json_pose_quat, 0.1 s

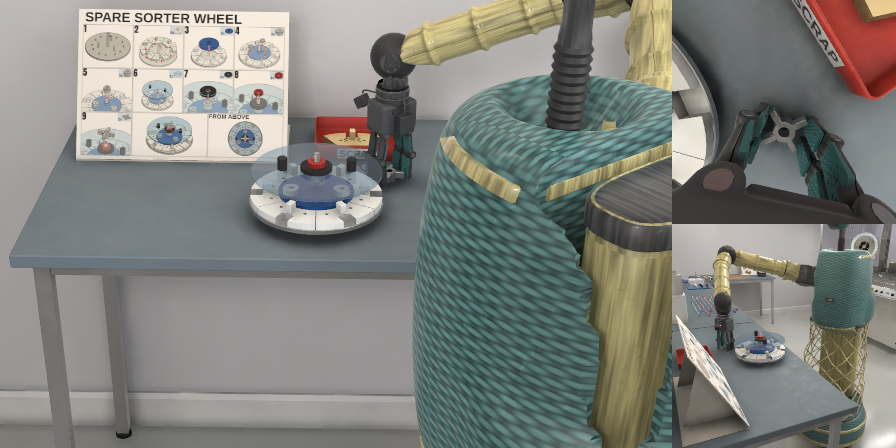R 757 -353 25, -1 0 -100, -5 -100 0, 46. Base. Camera -723 932 958, 69 -54 -47, -61 -79 2
{"arm": {"position": [0.757, -0.353, 0.025], "rotation": [0.002, 1.000, -0.027, -0.003], "gripper": 0.046}, "base": [0.000, 0.000, 0.000]}

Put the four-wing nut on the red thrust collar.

{"arm": {"position": [0.758, -0.353, 0.056], "rotation": [0.002, 1.000, -0.001, -0.003], "gripper": 0.036}}
